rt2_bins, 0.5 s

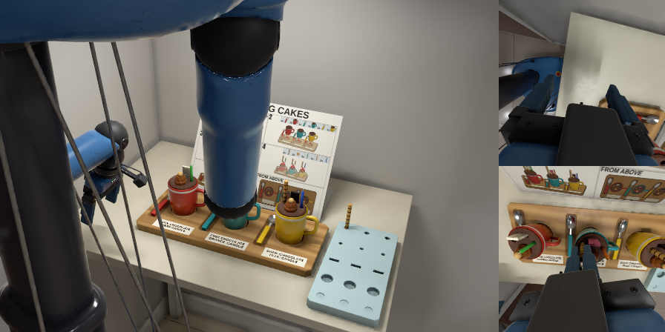R 466 73 172, 13 6 -99, 47 -88 0, 9. L 217 294 102, -7 27 -96, 97 24 0, 94. Base. Camera -432 -582 843, 72 47 -51, 56 -83 3

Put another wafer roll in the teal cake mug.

0 128 128 127 128 128 128 193 128 128 128 128 128 128 1 128 128 128
